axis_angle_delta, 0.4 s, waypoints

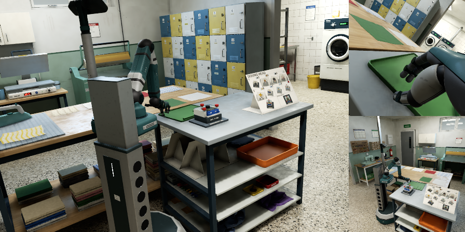R 493 145 31, 35 23 -91, 92 9 38, 30, tips 15 24 125, 23 69 126, 6 70 125. Base. Camera -1038 -1169 624, 74 60 -29, 61 -79 -8

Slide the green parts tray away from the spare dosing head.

position: -0.1 0.2 -0.7; rotation: 0.67 0.20 0.71 0.3; gripper: 3.0; thumb: 0.0 -0.1 0.0; index: 0.0 0.0 0.0; middle: 0.0 0.0 0.1
base: 0.0 0.0 0.0
